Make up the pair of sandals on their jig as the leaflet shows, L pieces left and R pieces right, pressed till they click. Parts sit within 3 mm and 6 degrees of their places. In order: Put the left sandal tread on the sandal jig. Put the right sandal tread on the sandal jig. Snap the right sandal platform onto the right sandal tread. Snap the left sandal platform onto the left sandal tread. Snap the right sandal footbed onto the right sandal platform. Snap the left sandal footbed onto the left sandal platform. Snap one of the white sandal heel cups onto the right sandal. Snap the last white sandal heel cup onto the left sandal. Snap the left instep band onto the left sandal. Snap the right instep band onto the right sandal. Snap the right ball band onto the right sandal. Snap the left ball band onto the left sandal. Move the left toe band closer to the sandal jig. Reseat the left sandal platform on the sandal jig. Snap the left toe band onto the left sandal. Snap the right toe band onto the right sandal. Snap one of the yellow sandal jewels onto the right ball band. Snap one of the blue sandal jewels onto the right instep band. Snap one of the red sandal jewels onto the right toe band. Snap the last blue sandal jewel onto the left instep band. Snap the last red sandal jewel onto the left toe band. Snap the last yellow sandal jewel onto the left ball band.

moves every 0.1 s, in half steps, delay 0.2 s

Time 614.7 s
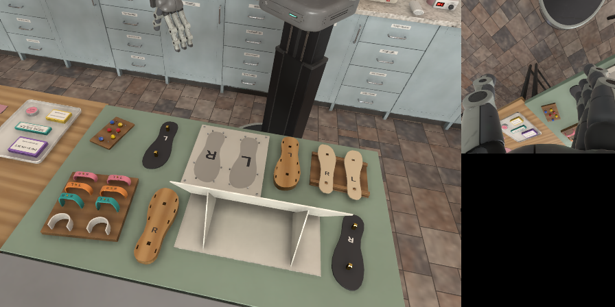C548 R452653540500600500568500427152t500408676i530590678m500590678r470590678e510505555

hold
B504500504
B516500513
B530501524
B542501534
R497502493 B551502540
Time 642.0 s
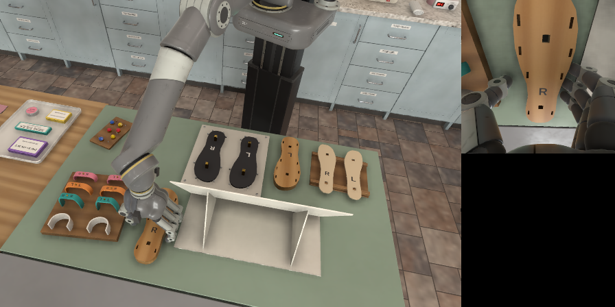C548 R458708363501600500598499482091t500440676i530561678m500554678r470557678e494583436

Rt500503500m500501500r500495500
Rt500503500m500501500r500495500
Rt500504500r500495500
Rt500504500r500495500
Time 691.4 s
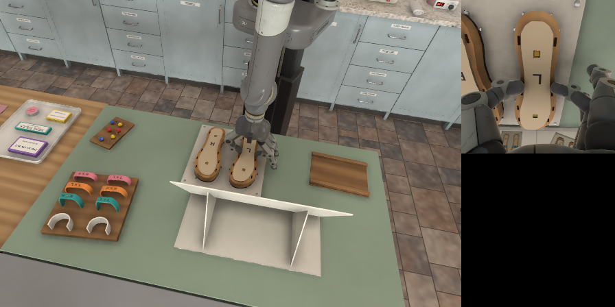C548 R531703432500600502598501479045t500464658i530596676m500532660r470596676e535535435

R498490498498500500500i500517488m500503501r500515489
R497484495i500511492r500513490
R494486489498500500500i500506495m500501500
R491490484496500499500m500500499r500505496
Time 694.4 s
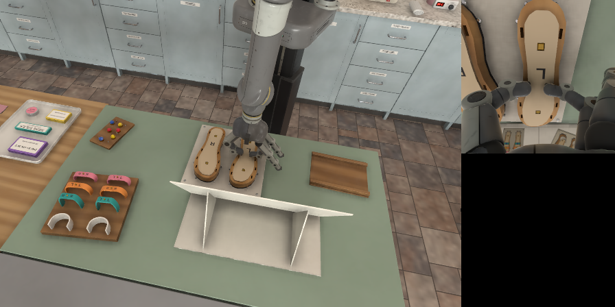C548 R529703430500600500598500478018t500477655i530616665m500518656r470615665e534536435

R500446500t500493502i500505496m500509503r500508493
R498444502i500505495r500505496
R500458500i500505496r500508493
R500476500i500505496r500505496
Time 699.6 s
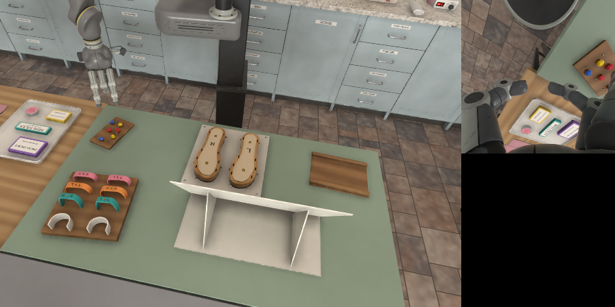C548 R387691503500600500530500405034t500470658i530624657m500527660r470625657e398524512

B515500500
B505500501
B500500507
B499500515
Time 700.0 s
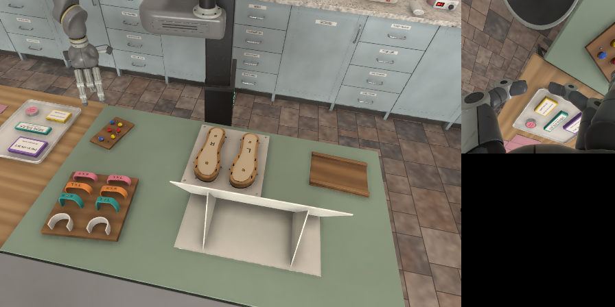C548 R379691504500600500530500405034t500470658i530624657m500527660r470625657e390524513

B500500524
B500500533
R500500498 B500500542
B501500549
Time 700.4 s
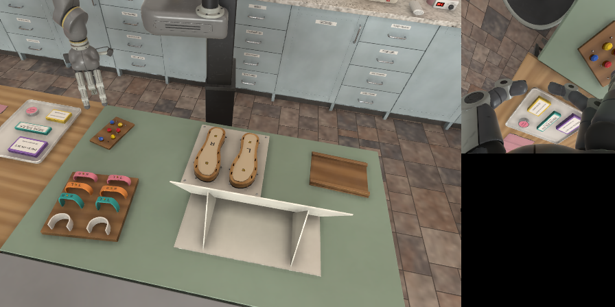C548 R382691497500600500537499407034t500470658i530624657m500527660r470625657e393524506

B501500555
R500500500 B501500562
B501500567
B501500571
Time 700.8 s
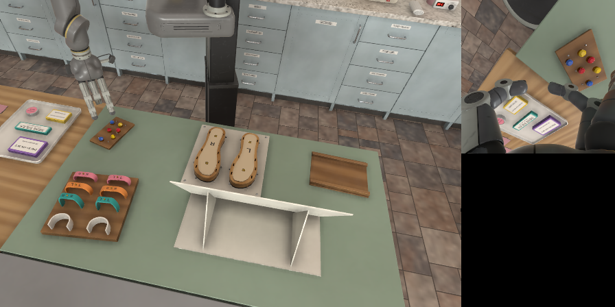C548 R388691483500600500550500413034t500470658i530624657m500527660r470625657e396524496

B501500575
R500500500 B501500577
B501500579
B501500580
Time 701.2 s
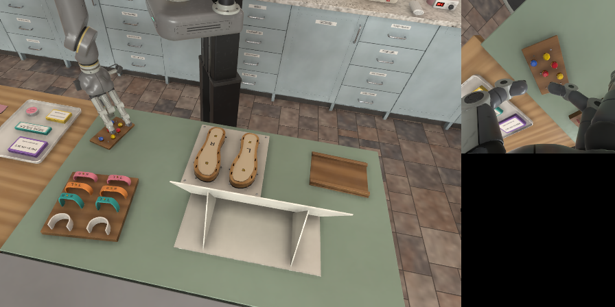C548 R404691461500600500570500429034t500470658i530624657m500527660r470625657e410524474

B501500579
B501500577
B501500575
B502500571
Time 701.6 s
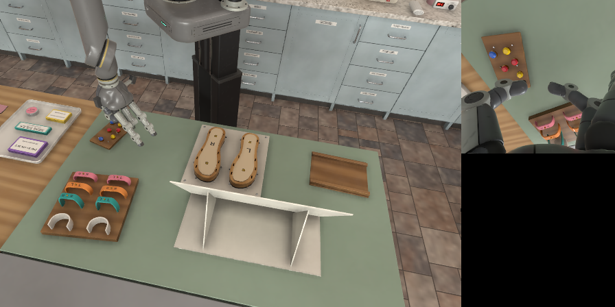C548 R424691445500600500585500448034t500470658i530624657m500527660r470625657e427524459

B502500567
B501500562
B500500556
B500500549
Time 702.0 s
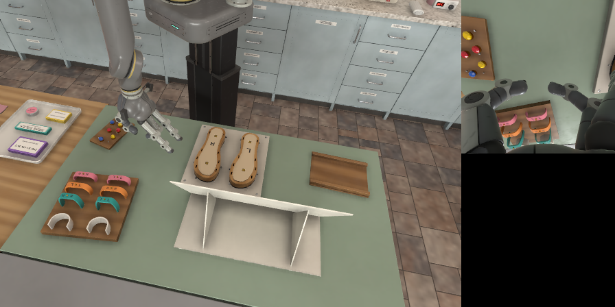C548 R444691435500600500594500467034t500470658i530624657m500527660r470625657e444524450

B501500541
R498500500 B501500533
B501500525
B500500517
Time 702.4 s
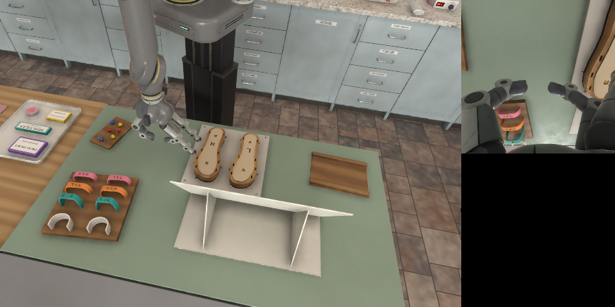C548 R456691432500600500598500479034t500470658i530624657m500527660r470625657e453524446

R498500502 B500500508
hold
hold
hold
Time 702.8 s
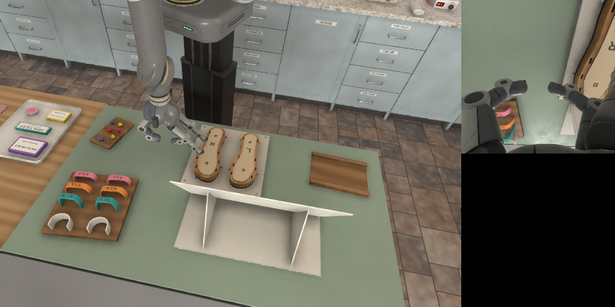C548 R460691431500600500599500483034t500470658i530624657m500527660r470625657e458524445

hold
Rt500500501m500502501
Rt500490510m500511509
Rt500470520m500532519
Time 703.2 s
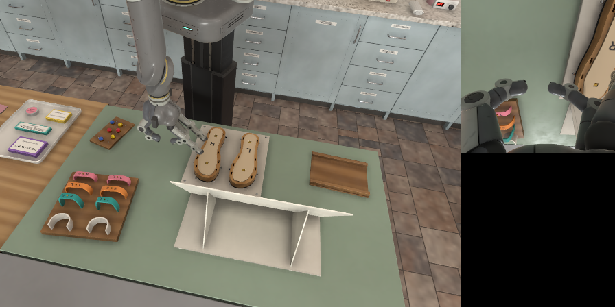C548 R460691431500600500599500483034t500470658i530624657m500527660r470625657e458524445

Rt500454519m500547518
Rt500451509m500550508
Rt500467501
Rt500480497m500516498
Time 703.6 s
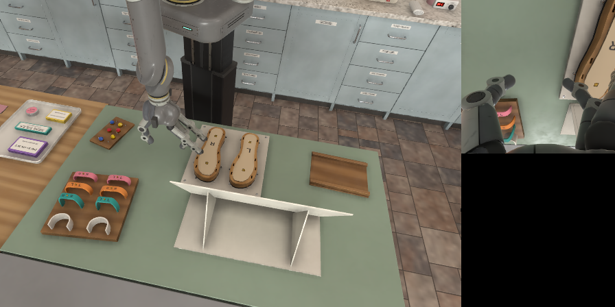C548 R460691431500600500599500483123t500428679i530624657m500574681r470625657e458524445

Rt500490498m500505499
hold
R499500496t500504499m500494500
R493498484t500512500m500488500
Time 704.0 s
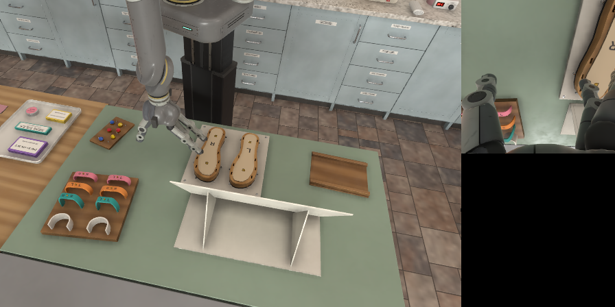C548 R460691431500600500599500483152t500407676i530624657m500590678r470625657e458524445

R485498472500498500500t500511499
R477498461t500509498m500490499
R473498452t500507499m500490499
R472498445500498500500t500507500m500489500
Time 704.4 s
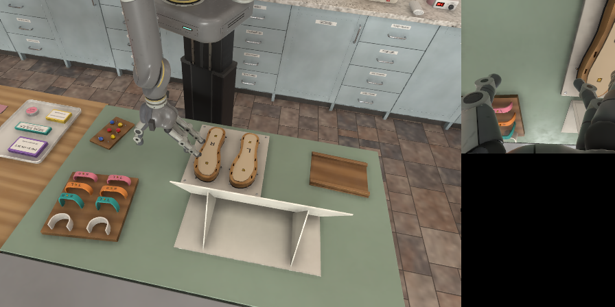C548 R457690425500600500599500484134t500420676i530624657m500577679r470625657e451525446

R468498438t500507500m500488500
R465496433500498500500t500507500m500488500
R463496433t500507500m500488500
R463496431498498500500t500508500m500488500
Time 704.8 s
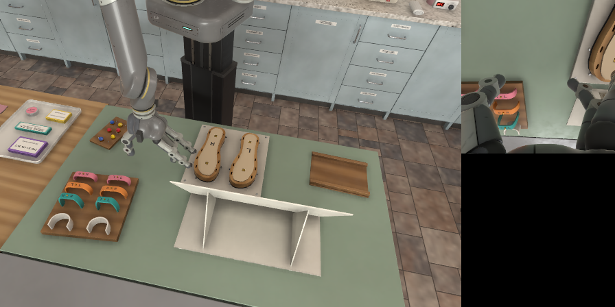C548 R450690412500600500599500486111t500428676i530624657m500563678r470625657e439529446

R465496432t500508500m500488500
R466496430500498500500t500509500m500495500
R465498432500498500500t500509500m500495500
R465498432t500510500m500497500
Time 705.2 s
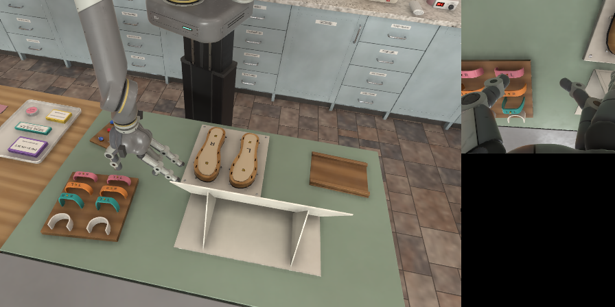C548 R442689396500600500599500487090t500436676i530624657m500550678r470625657e430535446

R463496431498498500500t500510500
R463498431498496500500t500509500
R463500431t500499500m500496500r500499501
R467502430500498502500t500500499m500499500r500499500
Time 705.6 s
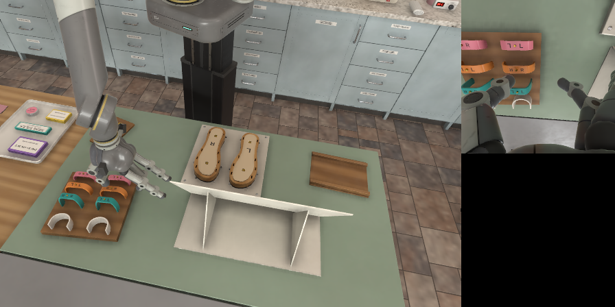C548 R433688381501600500599499489077t500447676i530624657m500547678r470625657e426544444

R469504432500498502500t500500499m500499500
R468508436t500505499i500498502m500495499r500498501
R469512443498498502500t500504500i500501500m500501500r500502499
R475516454r500501500
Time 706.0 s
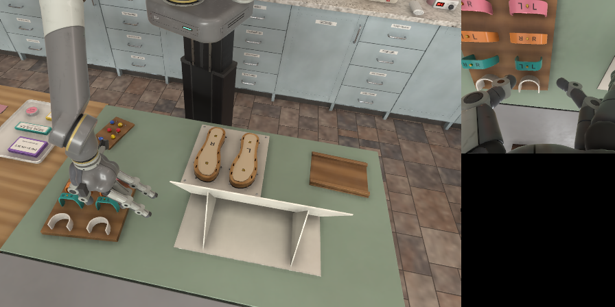C548 R426689365500600501600500490074t500448676i530624657m500545678r470623658e425555439

R483518464t500502500r500501499
R487518475
R491518486500498500500t500501500
R495510493
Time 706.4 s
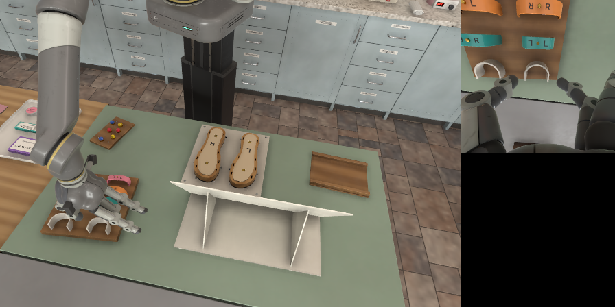C548 R422693357500600500600500491072t500451676i530624658m500546678r470624657e426565436

hold
R500498500
hold
R500506502
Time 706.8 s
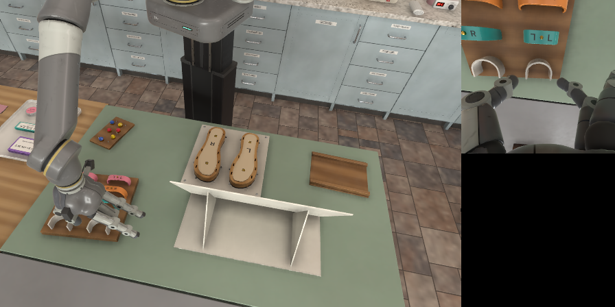C548 R421694356500600501600500492072t500451676i530624658m500546678r470625657e426567436

R502524502
R502538502498502500500
R502538502
R500528500
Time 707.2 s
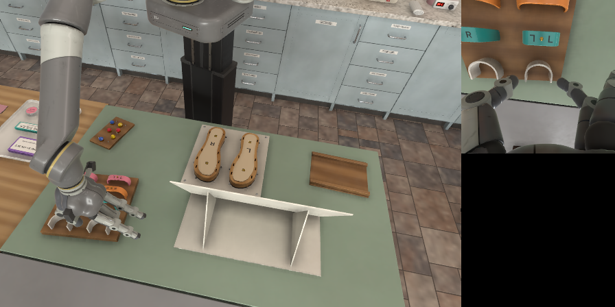C548 R421699357500600500600500491072t500451676i530624658m500546678r470625656e426570435

R500512500
hold
hold
R500500500
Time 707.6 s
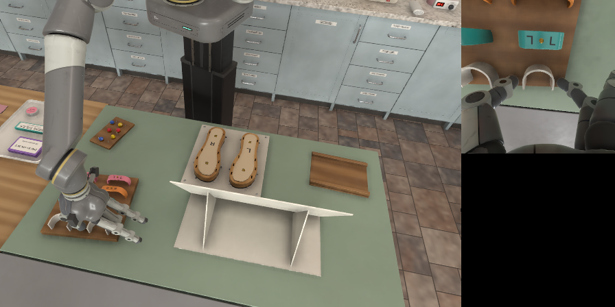C548 R421703357500600500600500491072t500451676i530624658m500546678r470625657e426573435

Rt500505500i500501499m500495500
hold
Rt500505500m500495500
Rt500505500m500495500
Rt500505500m500495500
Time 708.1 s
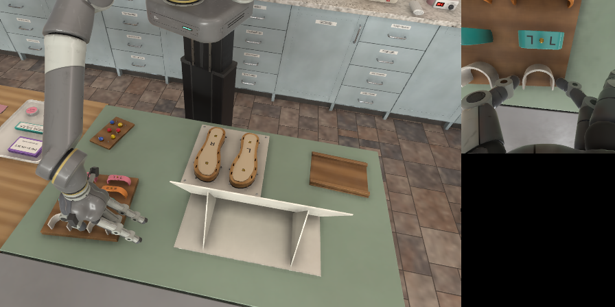C548 R421703357500600500600500491065t500455676i530623658m500542678r470625657e426573435

Rt500505500m500495500
Rt500505500m500495500
Rt500505500m500495500
Rt500506499i500501499m500490498r500499502
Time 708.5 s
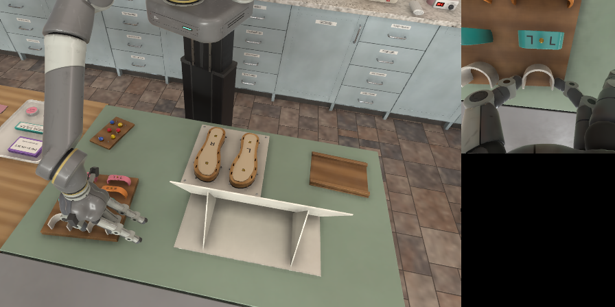C548 R421703357500600500600500491054t500460676i530623659m500537678r470625657e426573435

Rt500516496i500498502m500474492r500496504
Rt500525492i500494505m500460485r500493506
Rt500527491i500491507m500460484r500493506
Rt500528491i500491507m500459484r500492506
Rt500527492i500494504r500492506
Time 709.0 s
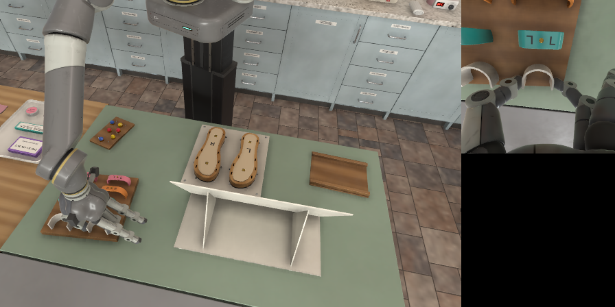C548 R421703357500600500600500491050t500462675i530618663m500535678r470620661e426573435

Ri500497502r500492506
Rr500492505
Rr500492505
R500494500r500492505
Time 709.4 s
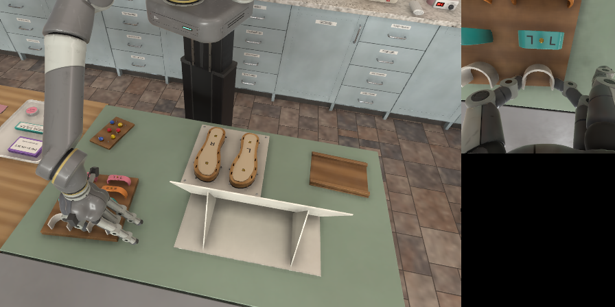C548 R421703357500600500600500491050t500462675i530606671m500535678r470611668e426573435

R500478500i500502499r500492505
R501456504
R507434514
R514424531
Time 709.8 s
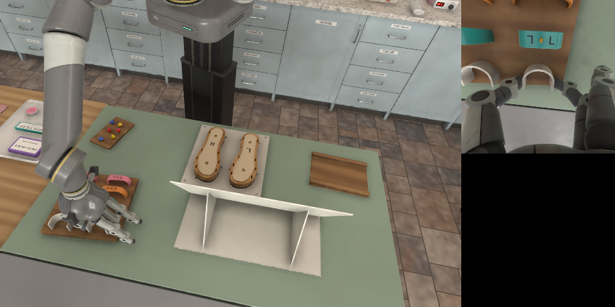C548 R421700357500600499600500491050t500462675i530606671m500535678r470601674e426568436

R527428559
R540440584502502500500
R547460598502504500500
R550478604
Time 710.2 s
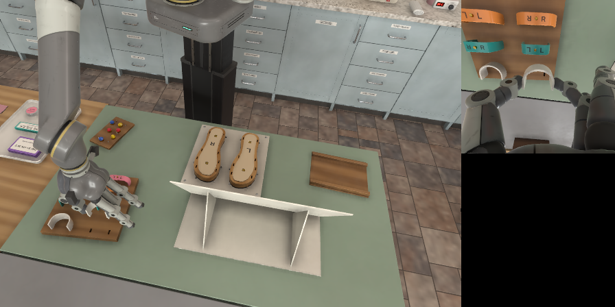C548 R425686364500600499600500491050t500462675i530608671m500535678r470599675e425553440

R550492606502502498500
R552498605502504498500
R559500602
R563500601502502498500
